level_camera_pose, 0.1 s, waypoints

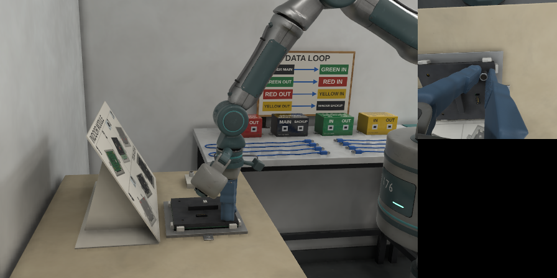R 54 461 959, 0 100 0, -19 0 -98, 14. Base. Camera 498, 0 27 96, 100 -2 0
R514615490500600500481500402014 B500500500

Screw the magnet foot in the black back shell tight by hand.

R513615490500600500434500424012 B501500500
